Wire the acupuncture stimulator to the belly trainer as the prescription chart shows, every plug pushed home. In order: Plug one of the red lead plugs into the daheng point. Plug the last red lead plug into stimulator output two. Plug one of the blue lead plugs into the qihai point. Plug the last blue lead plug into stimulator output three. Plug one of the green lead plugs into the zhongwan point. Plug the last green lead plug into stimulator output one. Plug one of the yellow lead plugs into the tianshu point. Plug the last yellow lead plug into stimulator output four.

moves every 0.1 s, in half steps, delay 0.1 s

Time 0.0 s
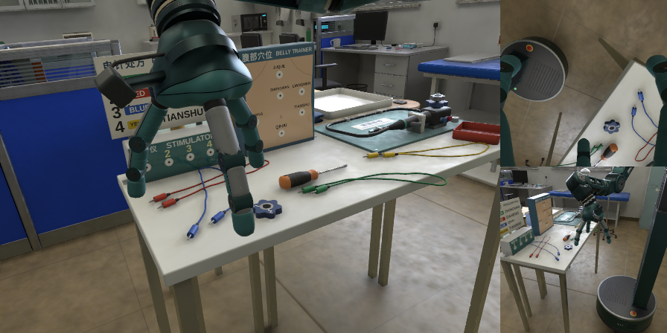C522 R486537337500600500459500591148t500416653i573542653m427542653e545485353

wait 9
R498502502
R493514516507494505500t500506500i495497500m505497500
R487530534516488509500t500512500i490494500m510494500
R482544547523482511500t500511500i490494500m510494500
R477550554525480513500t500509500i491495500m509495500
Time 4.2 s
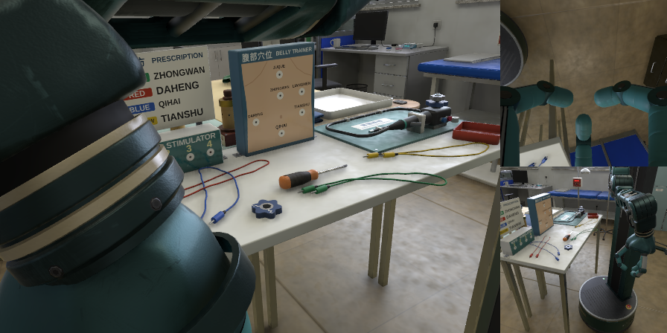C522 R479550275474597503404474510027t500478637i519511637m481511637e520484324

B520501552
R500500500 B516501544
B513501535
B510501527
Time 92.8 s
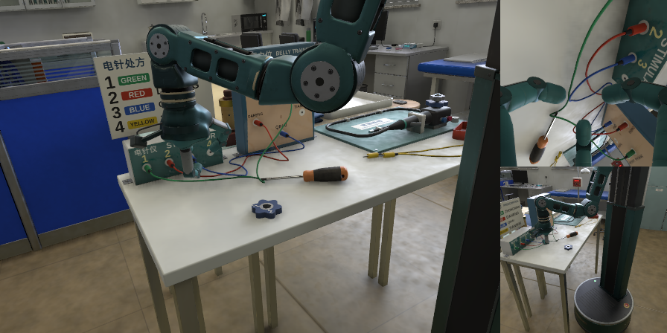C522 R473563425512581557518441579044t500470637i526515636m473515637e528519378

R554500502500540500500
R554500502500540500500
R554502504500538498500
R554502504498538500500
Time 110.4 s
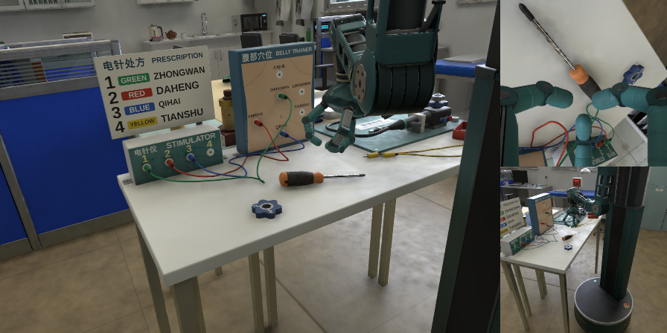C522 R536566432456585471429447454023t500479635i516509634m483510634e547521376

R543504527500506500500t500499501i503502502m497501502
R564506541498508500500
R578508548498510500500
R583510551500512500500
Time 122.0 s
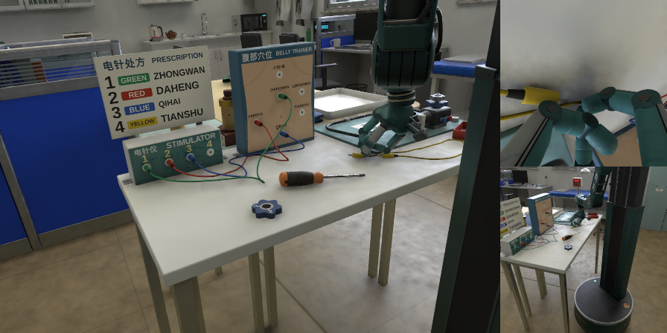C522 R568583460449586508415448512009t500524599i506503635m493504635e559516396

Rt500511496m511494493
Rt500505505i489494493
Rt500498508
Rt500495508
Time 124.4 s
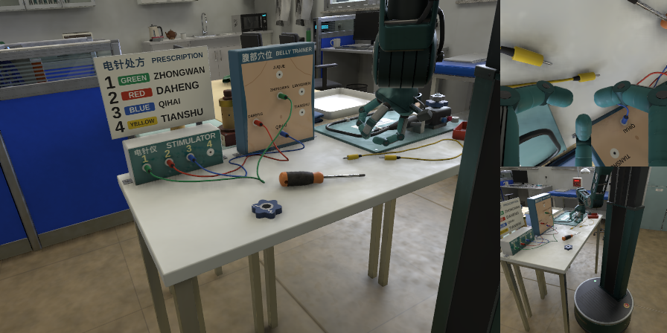C522 R567571459445583507417445512027t500478637i519511637m481511636e559516396

Rt500511504
Rt500519493
Rt500522488
Rt500521486
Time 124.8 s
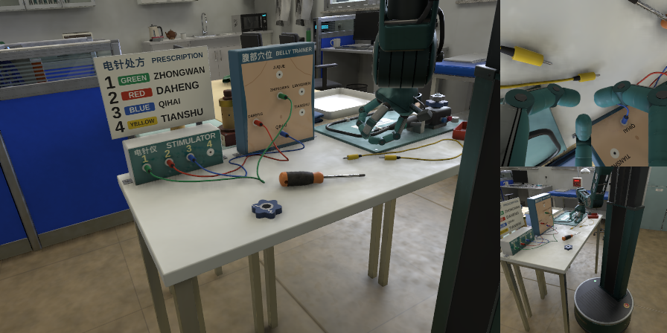C522 R567571459445583507417445512017t500493638i519511637m481511636e559516396

Rt500519484
Rt500517483
Rt500515484
Rt500514486
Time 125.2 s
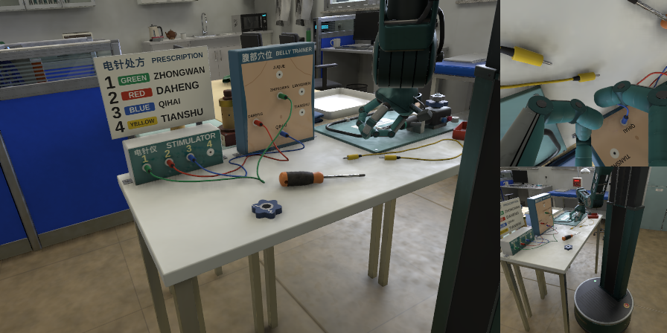C522 R567571459445583507417445512023t500515621i519511637m481511636e559516396

Rt500509490
Rt500505495
R498504500500498500500
R492522502502494498500
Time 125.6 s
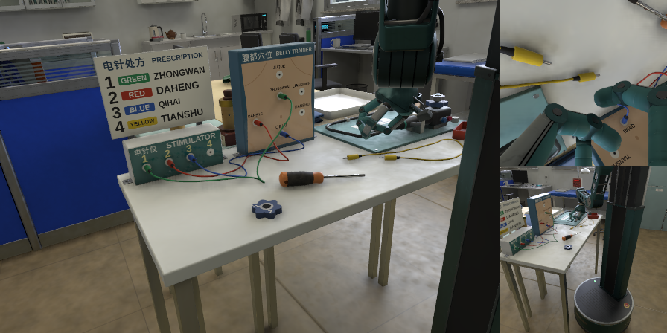C522 R567571459445583507417445512032t500529607i519511637m481511636e559516396

R486542501502492498500
R485552499502492498500
R490550500500494498500
R494540501500496498500
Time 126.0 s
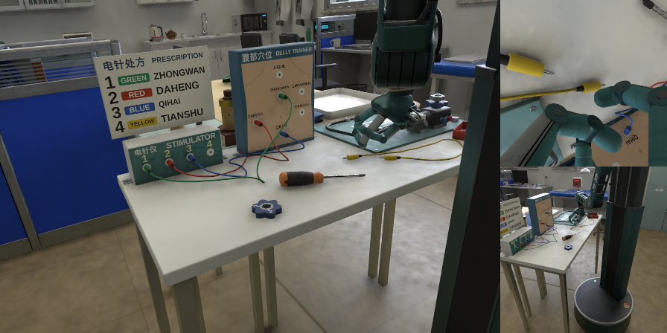C522 R565579459446584505416446507032t500529607i519511637m481511636e558516396

R498528500t500500499
R500514500t500500498
Rt500500499
R500500500
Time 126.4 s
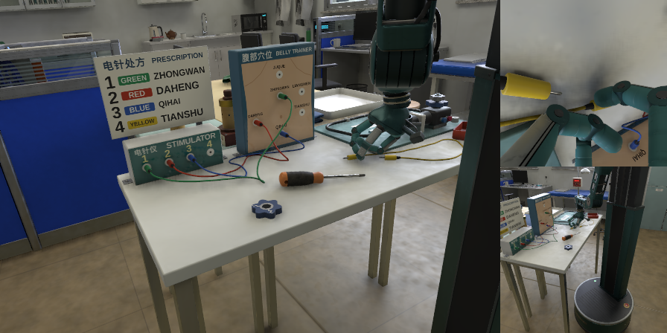C522 R564584459447584504416446507032t500529606i519511637m481511636e558516396

Rt500500501
Rt500500501i493496502m507496502
hold
Ri491495498m509495499
Ri489494496m511494496
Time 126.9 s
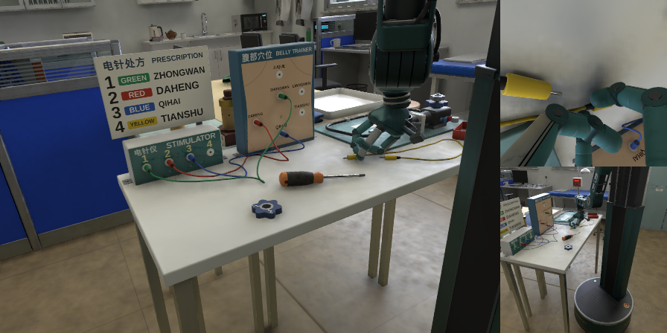C522 R564584459447585504416447507023t500529606i513508638m487507638e558516396

Rt500500499i489494494m511494494
Rt500500498i489494494m511494493
Ri489494493m511494492
hold
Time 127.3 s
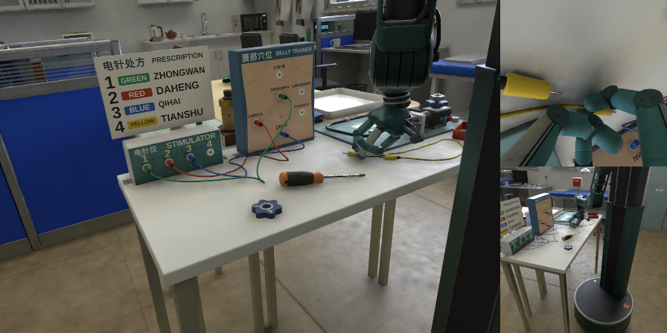C522 R564584459447585504416447507016t500529605i508505636m492505636e558516396

Rt500500501m511494492
Rt500500502
hold
hold
R500484500500502500500
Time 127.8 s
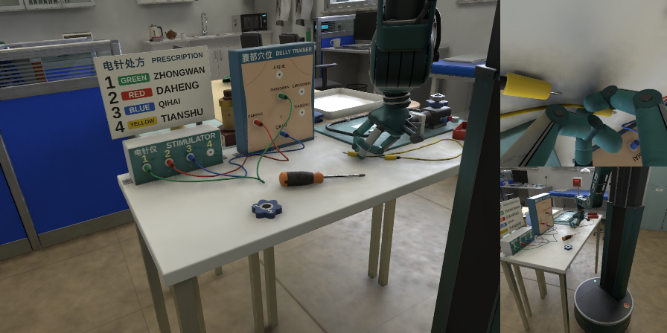C522 R564584459447585504416447507016t500529606i508505636m492505636e558516396

R498466502500504500500
R493448508500514500500
R484440510500524500500
R478446513500534498500
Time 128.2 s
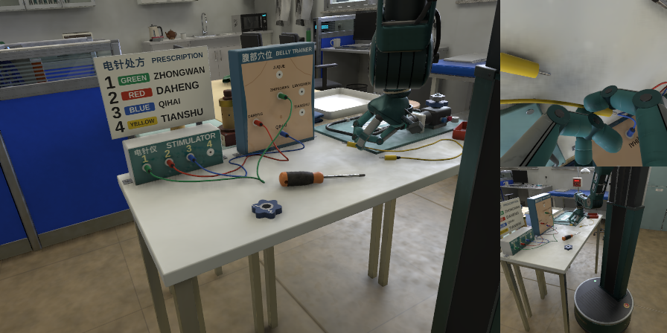C522 R563575460448585509417447515016t500530606i508505637m492505636e557517395

R475458516500538498500
R471470517500540500500
R469478517500540500500
R469482517498540500500
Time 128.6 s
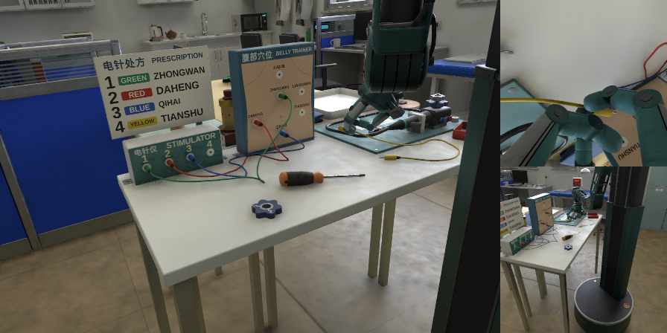C522 R557568464454585524423448538016t500530606i508505637m492505636e554517393

R471484519498538500500
R470488521500538500500
R468490521500540502500
R466490524501540504500
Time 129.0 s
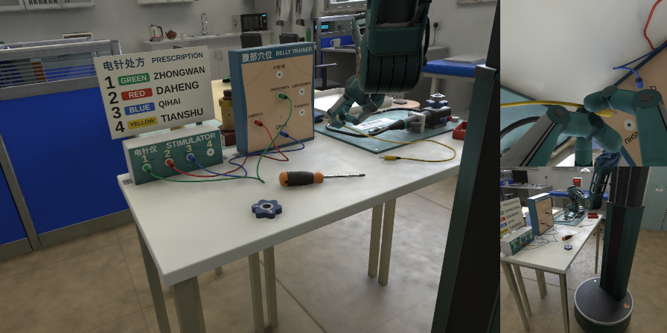C522 R551565468462585535437448558016t500529606i508505637m492505636e551517394

R465490528503540503500
R461494535502538502500
R460498542500536500500
R463502545496526499500
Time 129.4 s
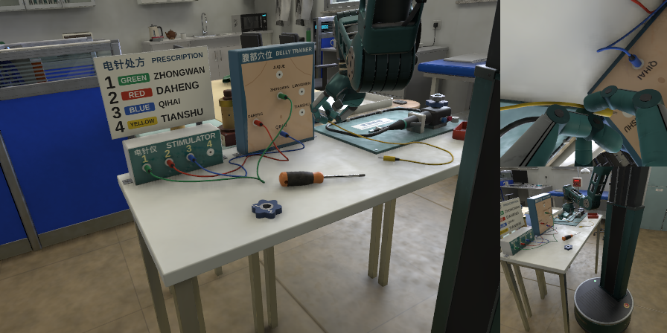C522 R545564474471585545453447571016t500530606i508505637m492505636e549517395

R470504541493516497500
R483502526
R494500510498502498500
hold
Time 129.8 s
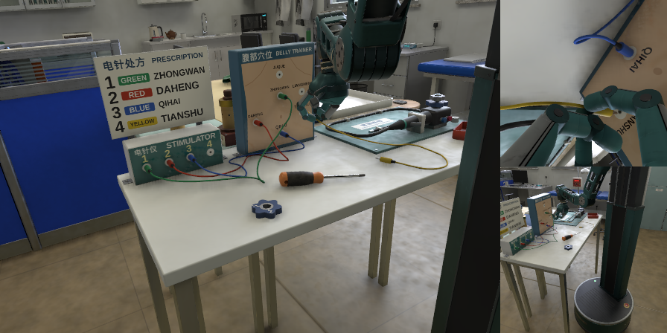C522 R540565482477587544460450577016t500529606i508505637m492505637e547514404

hold
R497504505
R494508511502502500500
R493506514
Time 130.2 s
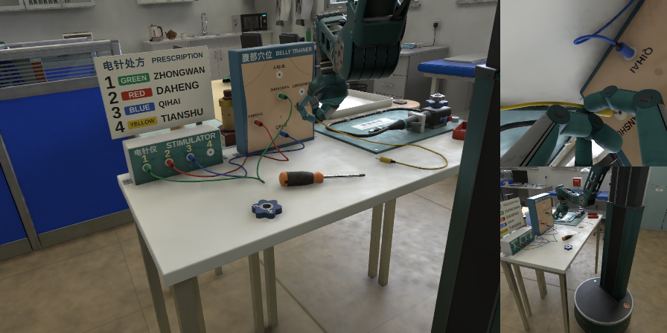C522 R539565482477587544460450577016t500530606i508505637m492505637e547513404

R494502511500502500500
R496498509
R497496507
R497492505
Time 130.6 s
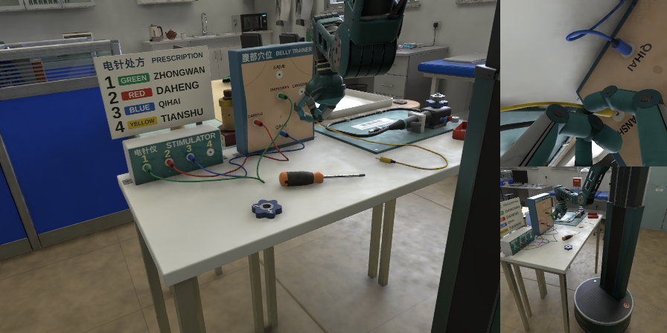C522 R538565485478587545461450577016t500530606i508505637m492505637e546512407

R498490502
R498490502
R497492505
R495492507
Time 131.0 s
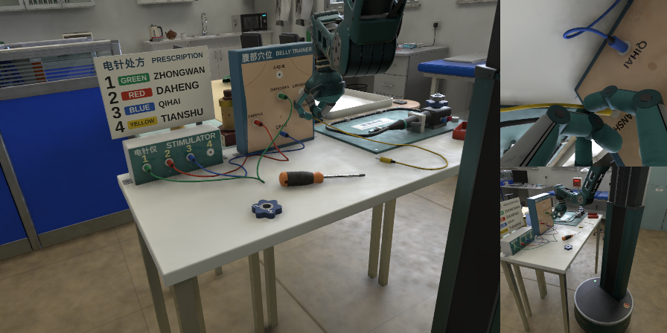C522 R538564485478587545461450578016t500529606i508505637m492505636e546512407

R494494511
R490496519
R488496527t500500499
R485496534
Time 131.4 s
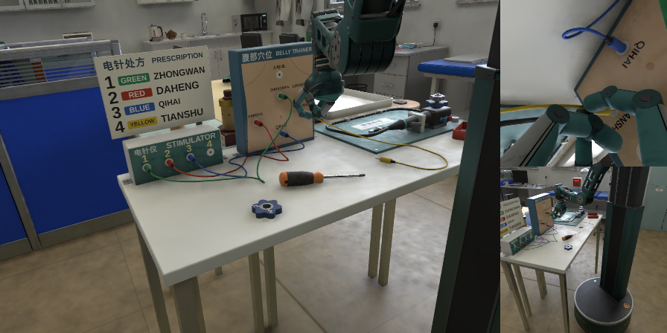C522 R538564485478587544461451578016t500530606i508505636m492505636e546512408

R480494541
R478494548t500500501
R475492555
R473492555
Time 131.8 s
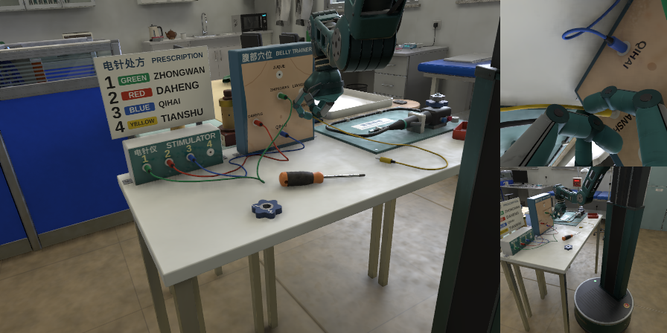C522 R538564485479588543462452579015t500530606i507504635m491505635e545510410

R475490553
R494508511498500498500
hold
hold
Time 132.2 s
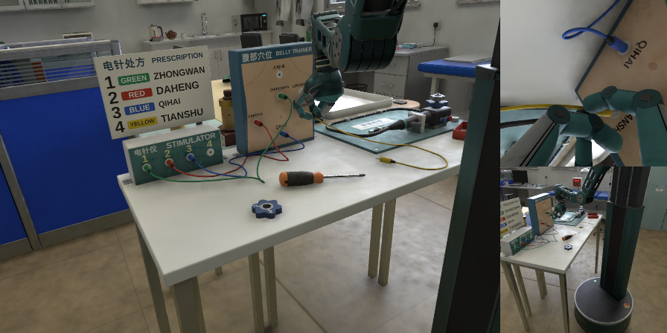C522 R538566485479588542462453579016t500530606i508504636m491505636e546511409

Rt500499498
Rt500500499
R498492509
R498498509t500500502
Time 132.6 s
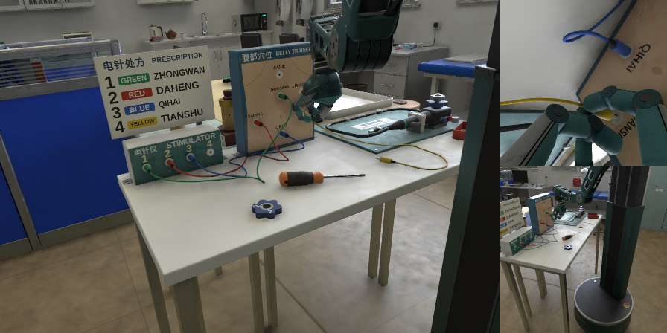C522 R538566485479588542462453580016t500530605i508505636m492505636e545510410

R497500507t500500501
R499500504
hold
R500498500
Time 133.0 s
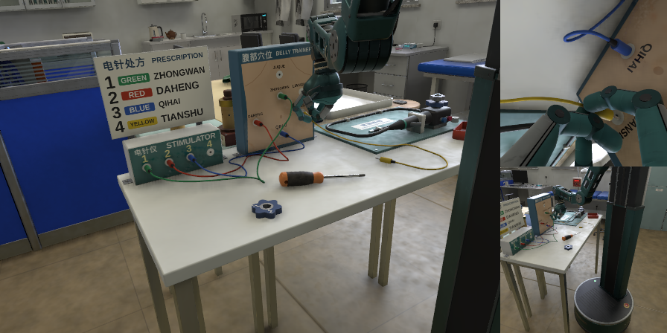C522 R538566485479589541461454580016t500529606i508505636m491505636e546511409

hold
hold
hold
hold
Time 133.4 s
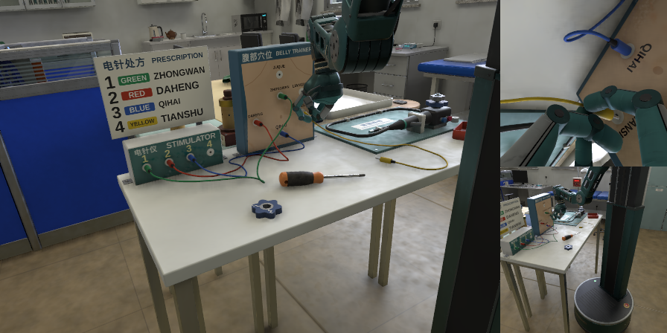C522 R538566485479589542461453580016t500530606i508505637m491505637e546511409

hold
hold
hold
hold
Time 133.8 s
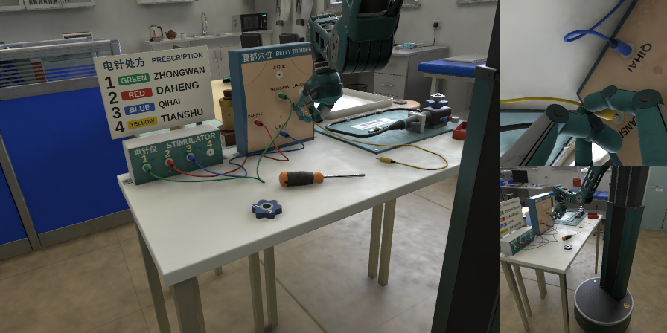C522 R538566485479588542461453580016t500529606i508505637m491505637e546511409

hold
hold
hold
hold
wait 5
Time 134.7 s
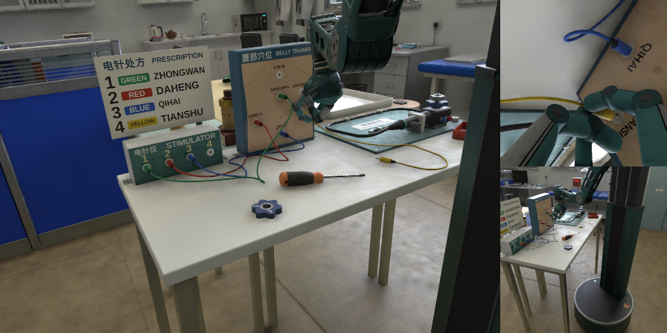C522 R538566485479588542461453580016t500530606i508505637m491505637e546511409

hold
hold
hold
R502500498
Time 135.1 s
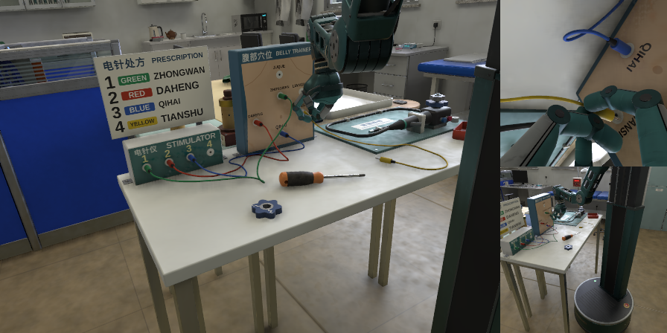C522 R538566485479588542461453580016t500530606i508505637m491505637e546511409

R503500493
R506502489
R506504489
R505502493502500500500
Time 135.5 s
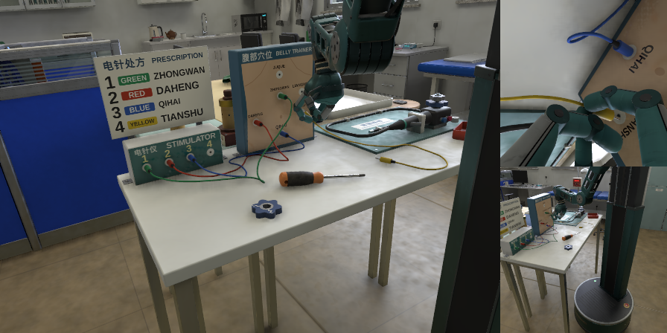C522 R539566484479588542461453580016t500530606i508505637m491505637e546512408

hold
hold
hold
R498500500
hold
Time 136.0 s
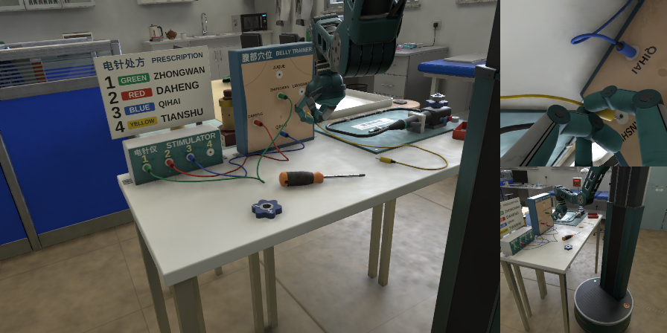C522 R539566483479588542461453579016t500529606i508505637m491505637e546512407

R500502500e500488500
Re500476500
Re500468500
Re500466500
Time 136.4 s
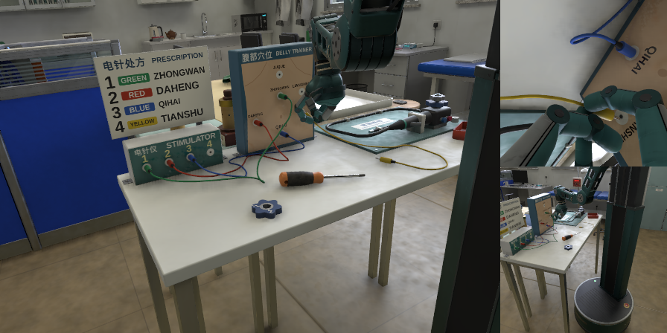C522 R539566483479588542461453579016t500530606i508505637m491505637e546508407

Re500462500
Re498462502
Re499464504
R500498500e499472504
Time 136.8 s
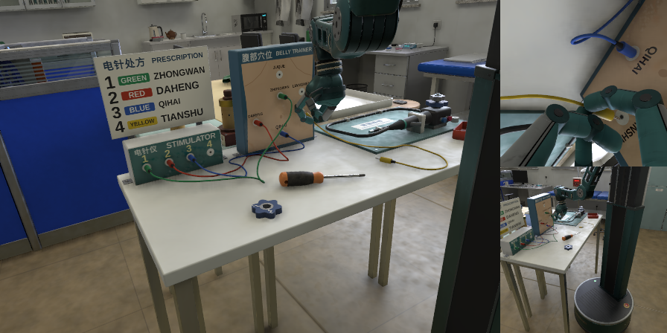C522 R539567483479588542461453579016t500529606i508505637m491505637e546500407

Re498480502
R500498498
hold
R500500498
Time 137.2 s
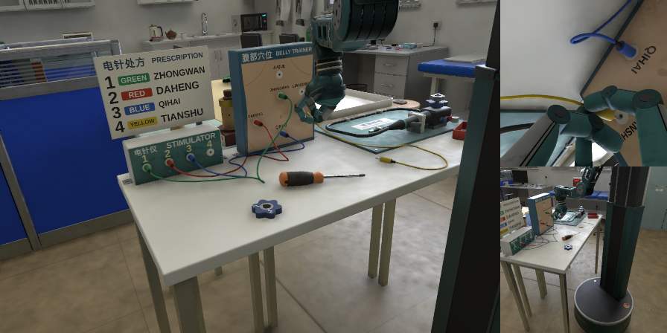C522 R539566483479588542461453579016t500530606i508505637m491505637e546498407

hold
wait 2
R500498502491500496500
R500498502484498491500
R501498506479498490500
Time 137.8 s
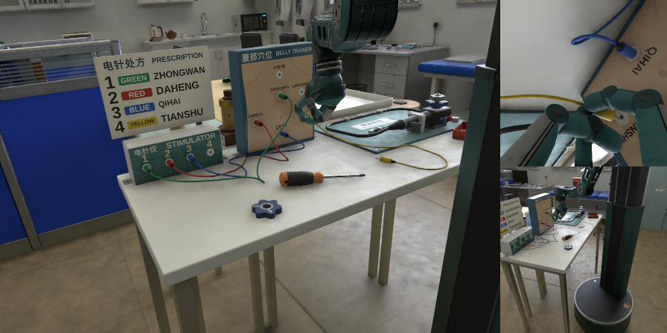C522 R539566483481590539460457581016t500530606i508505637m491505637e545496411

R501500504481498490500
R501500504489498494500
R500500500495500497500
hold
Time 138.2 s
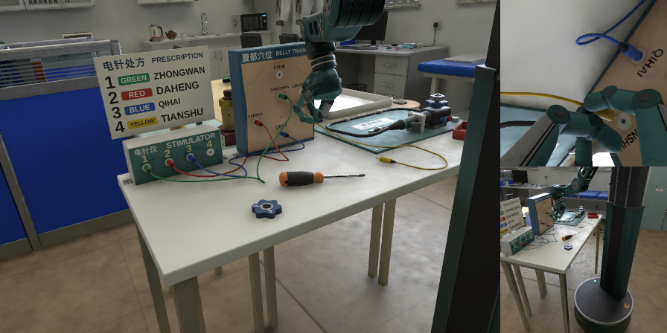C522 R539567484485595529457468584016t500530606i508505637m491505637e544492417

R500498498500500500500
hold
hold
R500496500500498500500
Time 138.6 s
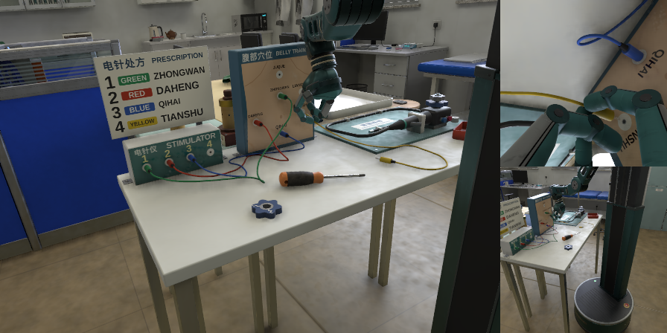C522 R539566483485595529457468584016t500530606i508505637m491505637e544492417

R500492500500496500500
R498492502
R497496503
R495498505
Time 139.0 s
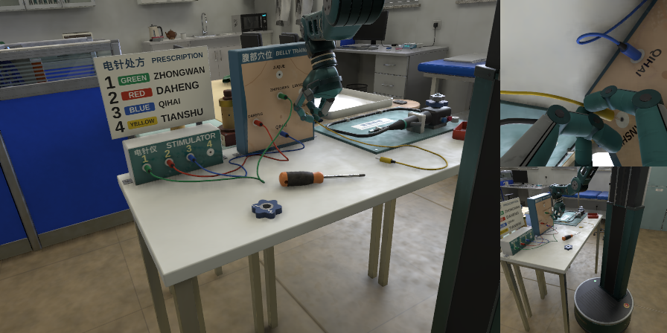C522 R539565484485595529456468584016t500529606i508505637m491505637e544492418

R497496505
R497492505
R498490502
R499488504
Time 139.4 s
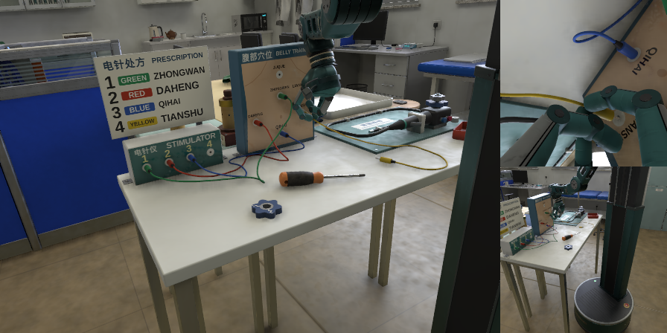C522 R538565484485595528456468584016t500530606i508505637m491505637e544491418

R497490507
R494492511
R493494514
R493494514
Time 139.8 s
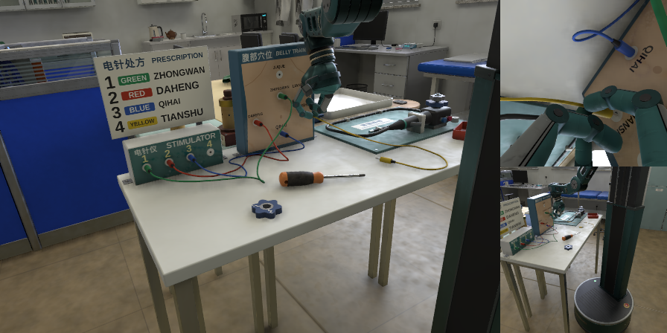C522 R538563484485595528456469584016t500530606i508505637m491505637e544491419

hold
hold
hold
hold
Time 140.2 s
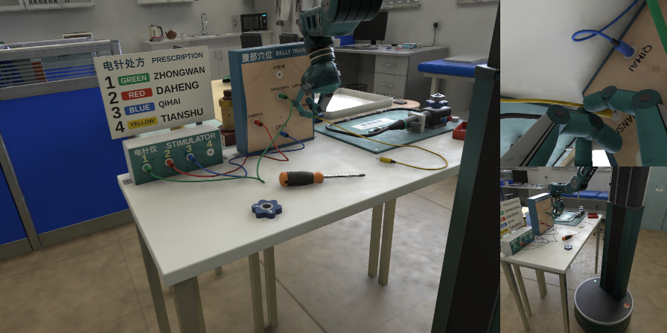C522 R538563484485595528456469584016t500530606i508504637m491505637e544491419

hold
hold
hold
hold
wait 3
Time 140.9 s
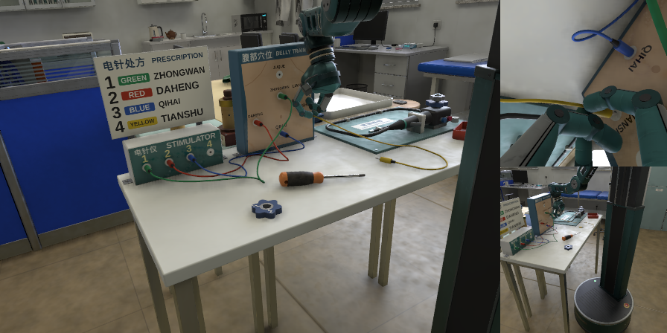C522 R538563484485595528456469584016t500530606i508504637m491505637e544491419

hold
hold
hold
hold
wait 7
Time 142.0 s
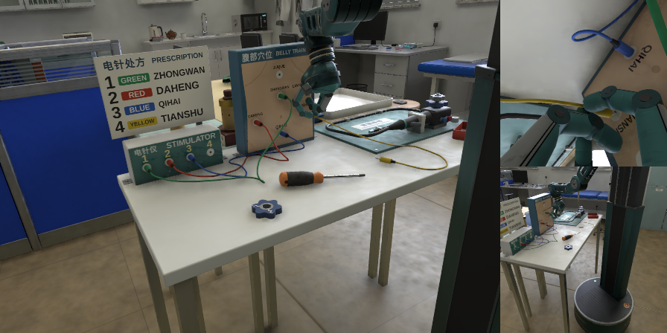C522 R538563484485595528456469584016t500530606i508504637m491505637e544491419

hold
hold
hold
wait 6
R497498507
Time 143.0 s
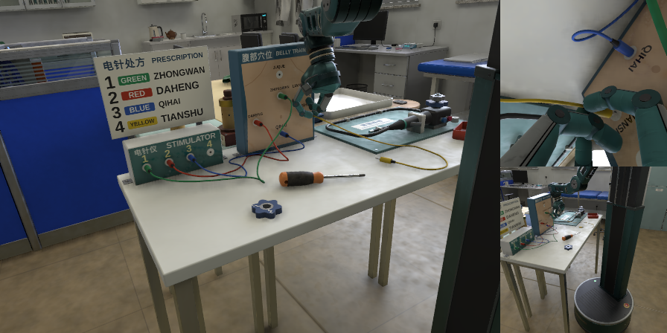C522 R538563484485595528456469584016t500530606i508504637m491505637e544491419

R500498502
R502502498
R503504495
R505502493
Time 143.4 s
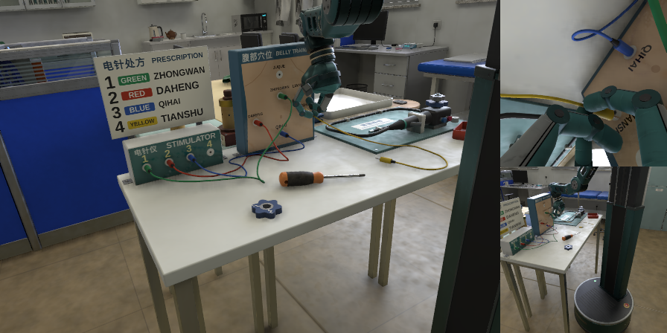C522 R539563484485595528456468584016t500530606i508505637m491505637e544492417

R503500495
hold
hold
hold
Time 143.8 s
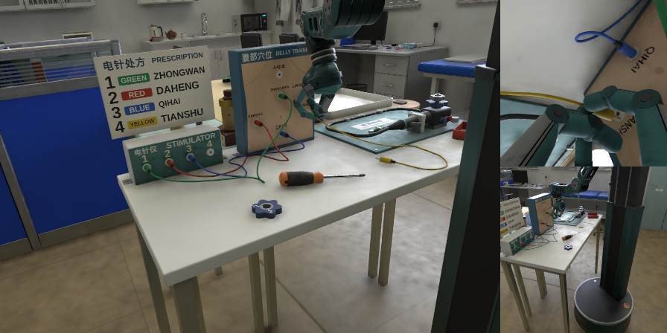C522 R539563484485595529456468584016t500529606i508505637m491505637e544492417

hold
R502506498495502497500
R502512498491504496500
R500508500
